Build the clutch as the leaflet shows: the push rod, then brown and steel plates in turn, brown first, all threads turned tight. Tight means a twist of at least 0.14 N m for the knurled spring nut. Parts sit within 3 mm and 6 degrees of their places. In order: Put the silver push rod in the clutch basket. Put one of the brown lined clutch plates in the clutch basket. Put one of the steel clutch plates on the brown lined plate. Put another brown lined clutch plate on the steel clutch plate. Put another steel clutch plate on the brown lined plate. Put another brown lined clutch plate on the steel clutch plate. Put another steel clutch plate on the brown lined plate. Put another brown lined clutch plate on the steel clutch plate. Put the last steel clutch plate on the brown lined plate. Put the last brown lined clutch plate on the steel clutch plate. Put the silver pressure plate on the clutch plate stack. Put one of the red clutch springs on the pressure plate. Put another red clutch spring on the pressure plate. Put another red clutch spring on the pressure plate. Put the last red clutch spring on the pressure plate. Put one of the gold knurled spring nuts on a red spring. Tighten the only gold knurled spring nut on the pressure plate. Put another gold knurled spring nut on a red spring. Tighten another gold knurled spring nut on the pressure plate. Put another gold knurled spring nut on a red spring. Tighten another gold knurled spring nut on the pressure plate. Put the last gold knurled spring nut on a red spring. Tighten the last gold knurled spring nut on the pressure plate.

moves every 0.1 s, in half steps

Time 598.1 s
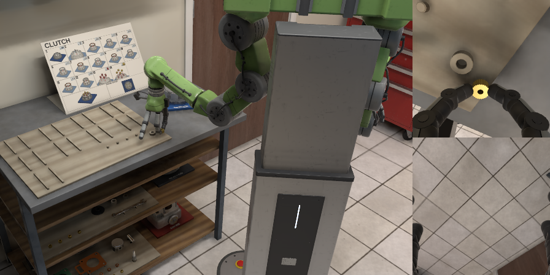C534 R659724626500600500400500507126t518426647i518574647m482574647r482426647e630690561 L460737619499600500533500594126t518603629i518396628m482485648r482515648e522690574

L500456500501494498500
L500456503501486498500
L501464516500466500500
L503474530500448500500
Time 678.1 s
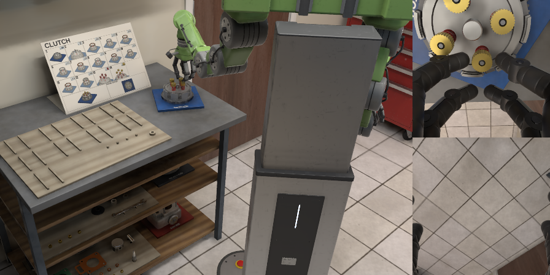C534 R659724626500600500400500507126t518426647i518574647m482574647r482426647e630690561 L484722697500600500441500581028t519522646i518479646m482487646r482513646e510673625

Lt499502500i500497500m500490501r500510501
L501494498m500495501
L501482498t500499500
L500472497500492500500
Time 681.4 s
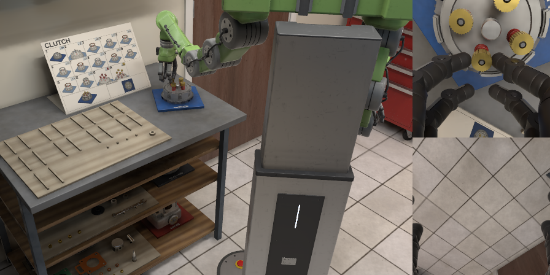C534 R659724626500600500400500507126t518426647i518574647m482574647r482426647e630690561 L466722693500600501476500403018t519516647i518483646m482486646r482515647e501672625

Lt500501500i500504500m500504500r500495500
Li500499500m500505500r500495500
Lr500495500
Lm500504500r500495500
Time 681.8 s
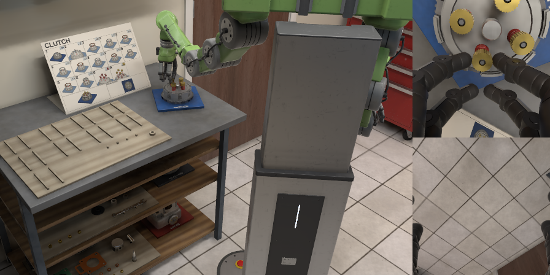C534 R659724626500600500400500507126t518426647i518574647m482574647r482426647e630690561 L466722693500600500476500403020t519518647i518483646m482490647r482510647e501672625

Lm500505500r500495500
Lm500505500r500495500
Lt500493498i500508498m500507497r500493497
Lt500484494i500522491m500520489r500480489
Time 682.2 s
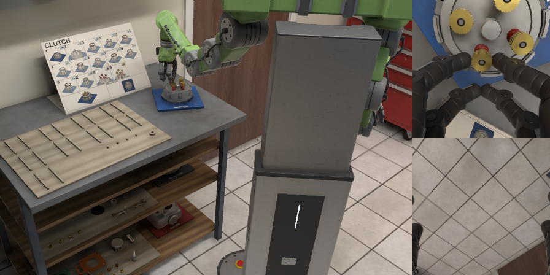C534 R659724626500600500400500507126t518426647i518574647m482574647r482426647e630690561 L466722693500600501476500403016t519516647i518484646m482494646r482506647e501672625

Lt500476488i500533483m500530479r500469479
Lt500475487i500533481m500531478r500468478
Lm500531479
L501498498500504500500
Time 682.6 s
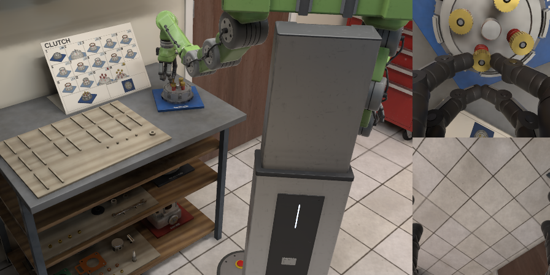C534 R659724626500600500400500507126t518426647i518574647m482574647r482426647e630690561 L466722693500600500476500403013t519514646i518486646m482495645r482505645e501672625

L503498500500516500500
L503498502498530499500
L503498502500538500500
L505498504500540500500
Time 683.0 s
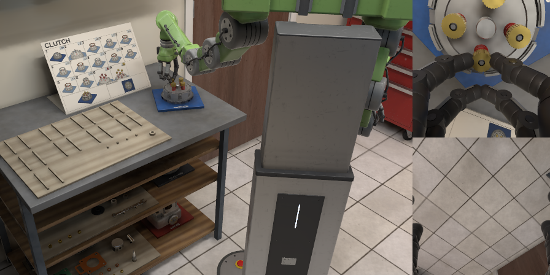C534 R659724626500600500400500507126t518426647i518574647m482574647r482426647e630690561 L467722694500600500456500410013t519514646i518486645m482495645r482505645e501671626

L506496502500540500500
L506496502500540500500
L506498502500540500500
L506496502500538500500
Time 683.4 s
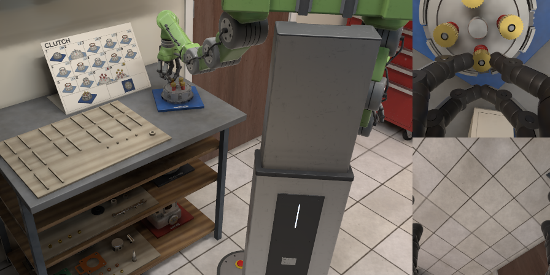C534 R659724626500600500400500507126t518426647i518574647m482574647r482426647e630690561 L467722695500600500432500426013t520514646i518486645m482495645r482505645e501670626

L507496500500538500500
L507496500500536500500
L506498499500524500500
hold
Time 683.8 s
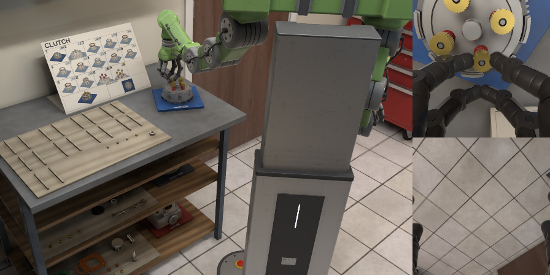C534 R659724626500600500400500507126t518426647i518574647m482574647r482426647e630690561 L468722695500600500419500441013t520514646i518486645m482495645r482505645e502669627

hold
Lt499483493i501524489m500523487r500477487
Lt500495498i500507498m500507497r500493497
Lt500501500i500499500m500499500r500501500
Lt500501500i500499500m500499500r500501500
Lt500502500i500498500m500499500r500501500
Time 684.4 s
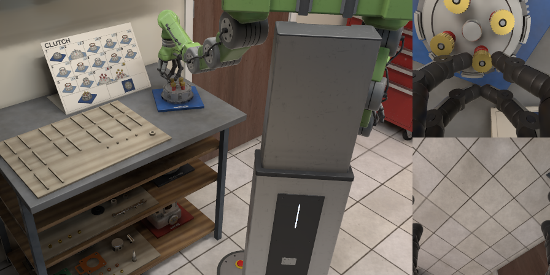C534 R659724626500600500400500507126t518426647i518574647m482574647r482426647e630690561 L468722695500600499419500441017t520516646i518484646m482493646r482507646e502669627

Lt500502500i500498500m500498500r500502500
Lt499506500i500494500m500492500r500508500
Lt499509500i500491500m500485500r500515500
L500496497t499506500i500493500m500486500r500514500
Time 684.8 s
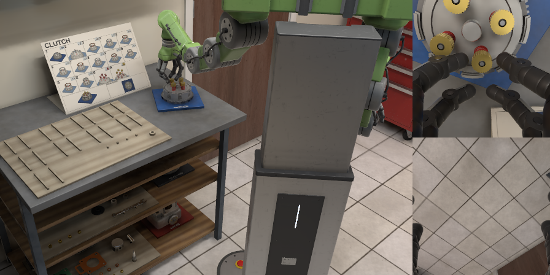C534 R659724626500600500400500507126t518426647i518574647m482574647r482426647e630690561 L468722695500600499419500441026t520522646i518480646m482487646r482514646e502669627

Lt499502500i500494500m500489500
Li500495501r500505500
Li500496501
hold
Li500496501
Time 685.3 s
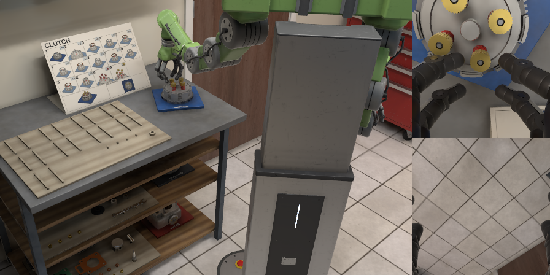C534 R659724626500600500400500507126t518426647i518574647m482574647r482426647e630690561 L468722695500600500419500441033t519524646i518475646m482476646r482524646e502669627

L502498497502492501500
L499498494502458501500i500496501
L495498489500422500500
L492498484500404500500i500501500
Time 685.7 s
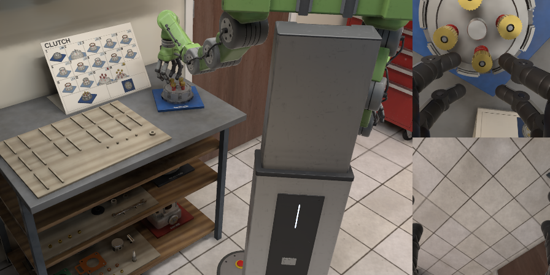C534 R659724626500600500400500507126t518426647i518574647m482574647r482426647e630690561 L468722695500600500432500427036t519524646i518472647m482476646r482524646e502670626

L493498485500410500500i500504500m500500501
L497498490500444500500
hold
hold
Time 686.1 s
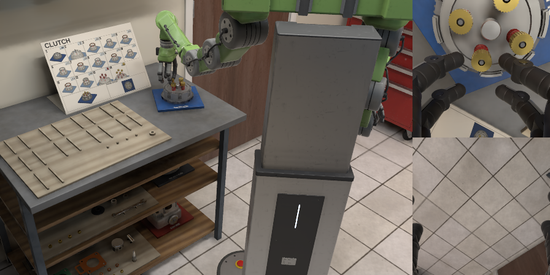C534 R659724626500600500400500507126t518426647i518574647m482574647r482426647e630690561 L466722693500600500476500403033t519524646i518476647m482476647r482524646e501671625

hold
L502498497500500500500
Lt500497501i500504500m500504500r500497501
Lt500496501i500506500m500506500r500496501
Lt500495500r500495500
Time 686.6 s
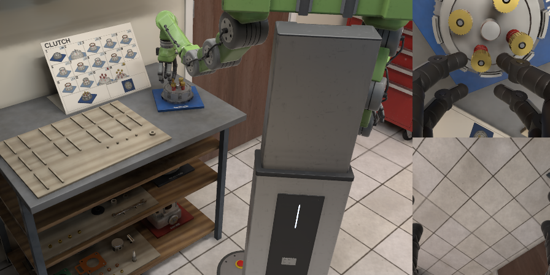C534 R659724626500600500400500507126t518426647i518574647m482574647r482426647e630690561 L466722693500600500476500403026t519521647i518480647m482480647r482521647e501671625

Lt500494500i500506500m500506500r500494500
Lt500494500i500506500m500506500r500494500
Lt500494500i500506500m500506500r500494500
Lt500494500i500501500m500506500r500494500
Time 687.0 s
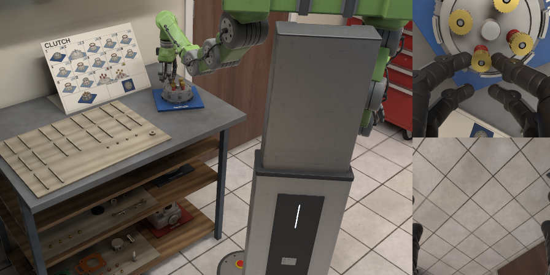C534 R659724626500600500400500507126t518426647i518574647m482574647r482426647e630690561 L466722693500600500476500403017t519516647i518483648m482485647r482516647e501671625

Lt500499499i500500499m500506499r500494499
Lm500506500r500494500
Lm500506500r500494500
Lm500505500r500495500
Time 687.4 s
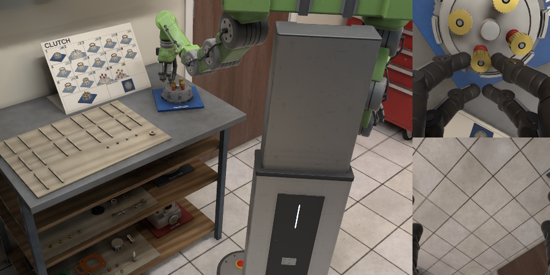C534 R659724626500600500400500507126t518426647i518574647m482574647r482426647e630690561 L466722693500600500476500403018t519516647i518482647m482493647r482508647e501671625

Li500502499m500501499r500499499
Lt500489496i500516494m500514493r500486493
Lt500480491i500528487m500525485r500475485
Lt500475487i500535481m500532479r500468479
hold
L501496498500504500500t500476487m500531479
L502496501500518500500
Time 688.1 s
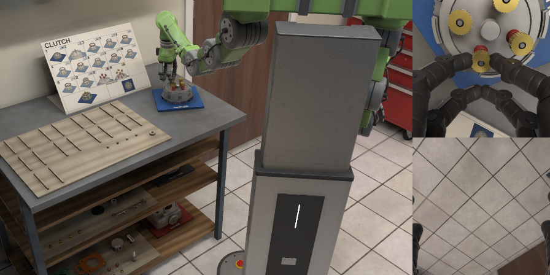C534 R659724626500600500400500507126t518426647i518574647m482574647r482426647e630690561 L466722693500600500475500403013t519514646i518485646m482496645r482505645e501671625

L503496502500530500500
L503496502502538501500
L505496504502540501500
L503496502500540500500
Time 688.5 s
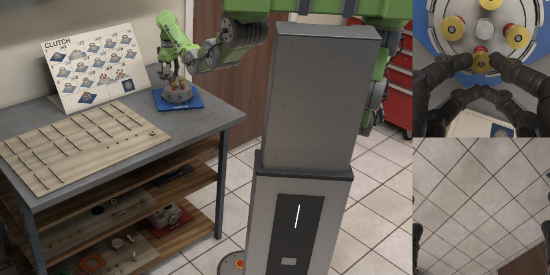C534 R659724626500600500400500507126t518426647i518574647m482574647r482426647e630690561 L467722694500600500453500412012t520514646i518485646m482496645r482505645e502671625

L502496504500540500500
L501496506500540500500
L501496506502540501500
L501496506502540501500
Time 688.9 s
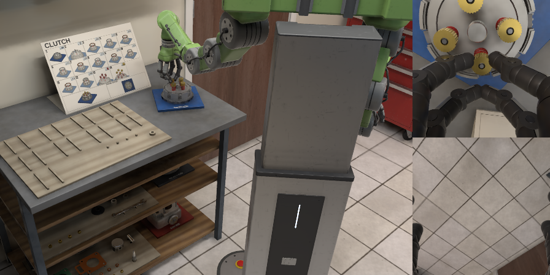C534 R659724626500600500400500507126t518426647i518574647m482574647r482426647e630690561 L468722694500600500430500428012t520513646i518486646m482496645r482505645e502670626

L502496504500536500500
L500496503500522500500
Lt497477488i501531482
L494494505502502501500i501530483
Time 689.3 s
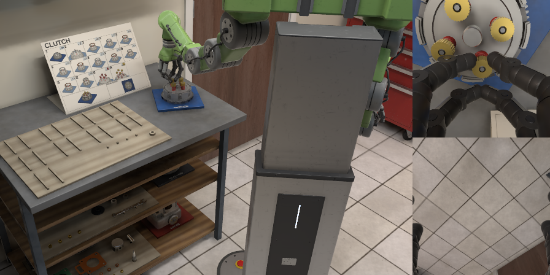C534 R659724626500600500400500507126t518426647i518574647m482574647r482426647e630690561 L469722694501600499419500441009t520512645i518488645m482496645r482505645e502670626

Li501530483
Li502530483
L500500500500500500500i502530483
Li502530483
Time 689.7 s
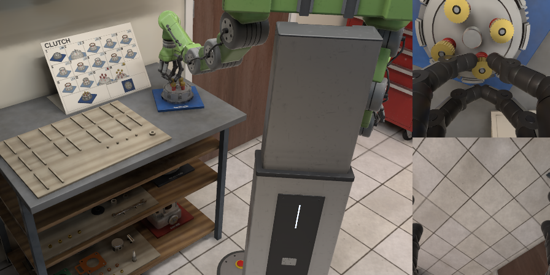C534 R659724626500600500400500507126t518426647i518574647m482574647r482426647e630690561 L469722694501600499419500441008t519512645i518489645m482496645r482505645e502670626

Li502529483
L496500502i502528484
Lt499482491i502523488m500525484r500474484
Lt500493497i501509496m500510495r500490495
Lt500501500i500499500m500499500r500501500
Lt500501500m500498500r500502500
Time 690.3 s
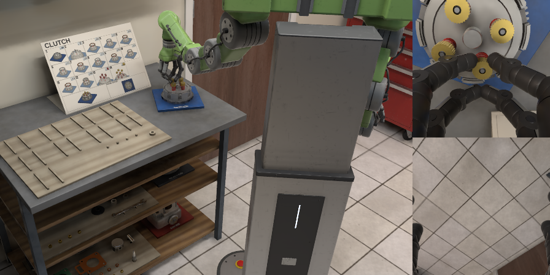C534 R659724626500600500400500507126t518426647i518574647m482574647r482426647e630690561 L469722694501600499419500442009t519513646i518488645m482495646r482506646e502670626

Lt500501500i500499500m500497500r500503500
Lt499501500i500498500m500497500r500503500
Lt499504500i500495500m500494500r500506500
Lt499512500i500487501m500484501r500515501
